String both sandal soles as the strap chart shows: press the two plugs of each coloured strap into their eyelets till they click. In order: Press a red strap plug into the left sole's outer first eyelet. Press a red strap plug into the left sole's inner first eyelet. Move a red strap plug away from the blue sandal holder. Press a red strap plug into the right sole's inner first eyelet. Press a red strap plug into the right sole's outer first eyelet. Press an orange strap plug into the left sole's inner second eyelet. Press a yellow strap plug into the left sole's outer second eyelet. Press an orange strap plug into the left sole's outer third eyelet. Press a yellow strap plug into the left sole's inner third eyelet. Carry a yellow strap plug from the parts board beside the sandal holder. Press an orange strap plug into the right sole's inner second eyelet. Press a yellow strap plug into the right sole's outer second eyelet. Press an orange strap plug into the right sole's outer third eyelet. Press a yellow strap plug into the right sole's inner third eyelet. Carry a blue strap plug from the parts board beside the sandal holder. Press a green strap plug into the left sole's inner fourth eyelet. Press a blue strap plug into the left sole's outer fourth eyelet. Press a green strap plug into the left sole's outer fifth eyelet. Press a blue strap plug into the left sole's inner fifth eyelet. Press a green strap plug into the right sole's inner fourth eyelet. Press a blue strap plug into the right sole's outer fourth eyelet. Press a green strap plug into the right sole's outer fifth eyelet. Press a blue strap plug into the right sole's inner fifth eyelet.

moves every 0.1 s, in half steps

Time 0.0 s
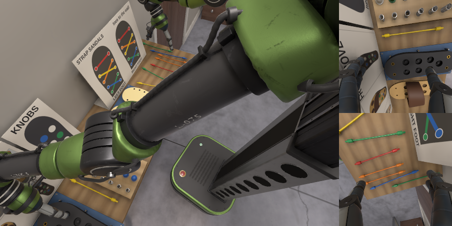C561 R489660448500600500418500557126t500425646i512574647m488574647e542574412 L406660258500600500582500443126t500575645i512426647m488427647e474580277

R504498499 L503498501
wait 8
Lm500501500
Lm500501500
Lm500499500
Lm500499500
hold
hold
hold
hold
hold
R502500499501500502500t500501500i500499500m500499500 Lt500499500i500501500
R502514496504506509500t500509500i500491500m500491500 L508502504501496504500t500491500i500509500m500508499
R502530489505512518500t500512500i500488500m500488500 L514506510504492509500t500488500i500512500m500511499
R509546477511524534500t500511500i500489500m500489500 L525512519507488514500t500489500i500511500m500511500
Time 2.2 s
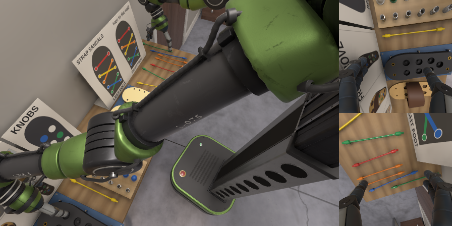C561 R489662448496600502419496559116t500433646i512566647m488566647e544577411 L406661259498600501583502445116t500568646i512434647m488434647e476581277

R514548467513534544500t500510499i500490499m500490499 L536516529509484520500t500489500i500511500m500511500
R525532452515544555500t500511500i500489500m500489500 L547516541511478527500t500489500i500511500m500512500
R536506442513552559500t500511500i500489500m500489500 L555514557512472533500t500489500i500511500m500511500
R548470432510556558500t500512500i500488500m500488500 L568508582514466539500t500489500i500511500m500511500
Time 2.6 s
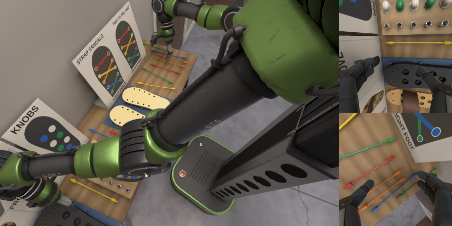C561 R491668441471595514440471574091t500445646i512553647m488553647e566593397 L412664265484599505588517455090t500555646i512447647m488447647e491591279

R557438420506558556500t500511498i500489497m500489497 L577500607516460545500t500489498i500511497m500511496
R563412411502558554500t500511493i500489492m500489492 L583488627517456547500t500489494i500511493m500511493
R571398404499556552500t500512487i500488486m500488486 L582476635519456545500t500488488i500512487m500512487
R573392400496556551500t500512486i500488487m500488487 L581466638521456541500t500488486i500512487m500512487
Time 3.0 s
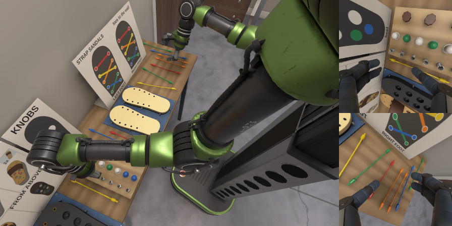C561 R500656427450581530480455587061t500460640i512538640m488538640e595601376 L425663285457590506588543480062t500541641i512461640m488462640e519600284

R573392398495556554500t500511490i500489491m500489491 L578458638521458539500t500489489i500511490m500511490
R578392401492558556500t500511495i500489496m500489496 L581452634523458535500t500489494i500511495m500511495
R584390407490556560500t500510498i500490499m500490499 L583446630527460533500t500490498i500510499m500510499
R593386423485552561500t500512499i500489499m500489499 L588442624532460529500t500488499i500512500m500511500
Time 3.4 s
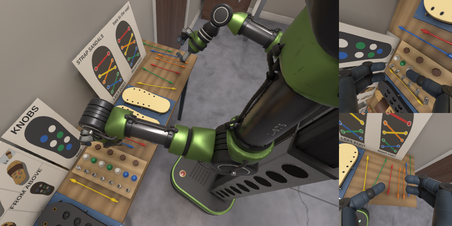C561 R513637411440566546523459588034t500473630i512525631m488525631e625595358 L438655308438578503578562508035t500527630i512475631m488475631e541601281

R597386437484548559500t500505498i500497499m500497499 L594436618536460529500t500497498i500502499m500502499
R594396456483542550500t500503500i500497500m500497500 L600432606540462526500t500492496i500506497m500506497
R582412469484534540500t500503499i500498499m500498499 L607428594543464524500t500499499i500502499m500501499
R561432480487524528500t500509496i500493497m500493497 L611424579548466521500t500492497i500507498m500506498
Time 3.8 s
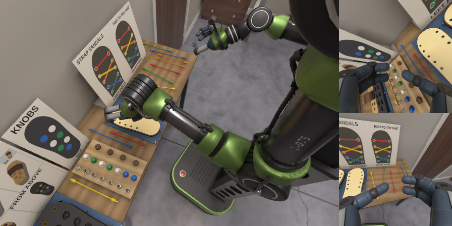C561 R529619402436552556555480581023t500480629i512520630m488519630e652579349 L454643326426567501562568538020t500519627i512481629m488481629e554597269

R543452488492516520500t500501500i500499500m500499500 L610420566551468519500t500489495i500509497m500509497
R523472494t500506497i500495498m500495498 L608420553556472515500t500501501i500500501m500500501
R511488498499504506500t500497503i500502502m500502502 L604418541559476513500t500497500i500503500m500503500
Rt500503500i500498500m500498500 L599418529563484511500t500506505i500496503m500497503
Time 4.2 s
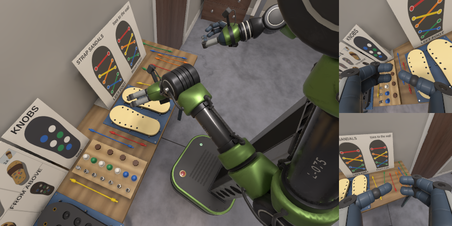C561 R534612401435549559562488578013t500485627i512515629m488515629e659571346 L473629336419558506546557568012t500515626i512486629m488485629e556591249

Rt500497503i500501502m500501502 L592420522562490509500t500503503m500498502
R500502500t500498501 L582428517556498508500
L569440516549504505500
L551454514538508503500
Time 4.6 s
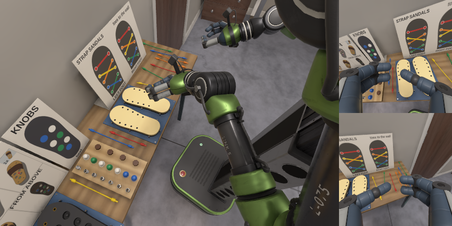C561 R534612400435548559562488578017t500483629i512516631m488516631e659571346 L487616339416551521541533585017t500518629i512484631m488484630e546582229

L536468510527508501500
L519482507516506502500
L509494503
hold
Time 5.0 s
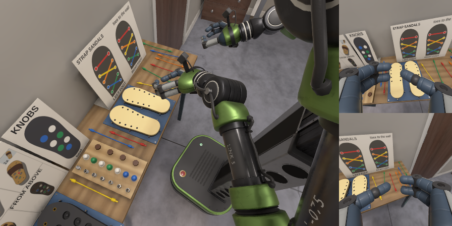C561 R534612400435548559562488578017t500482629i512516631m488516631e659571346 L492612341417547530544522587017t500518629i512483631m488484631e541579223

L501500502
hold
hold
B499500501
